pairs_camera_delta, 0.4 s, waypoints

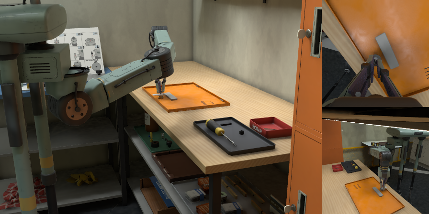R 0 -84 1784, 3 96 29, 98 3 -18, 7. Base. Camera 482, -2 -96 -29

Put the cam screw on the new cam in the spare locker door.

position x=+0 y=+4 z=+1 rotation rx=+0.0 ry=+0.1 rz=+0.1 grip=-1 | base forward=+0 left=+0 turn_left=+0.0
